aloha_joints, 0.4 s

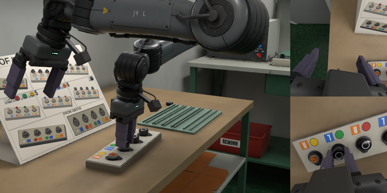R joints 10 9 -71 86 -20 -79 92, 239 50 48, 14 -4 -99, -1 -100 4, 28. L joints -34 13 0 133 0 -75 0, 326 295 228, 42 11 -90, -12 -98 -18, 94. Torso joints 691. Base. Camera -308 916 430, 47 -85 -24, -87 -49 0
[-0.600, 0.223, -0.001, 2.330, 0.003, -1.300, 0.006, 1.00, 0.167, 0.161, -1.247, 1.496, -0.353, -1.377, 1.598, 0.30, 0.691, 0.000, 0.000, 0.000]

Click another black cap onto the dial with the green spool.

[-0.600, 0.220, 0.001, 2.330, 0.001, -1.301, 0.004, 1.00, 0.148, 0.138, -1.195, 1.470, -0.382, -1.381, 1.572, 0.01, 0.691, 0.000, 0.000, 0.000]
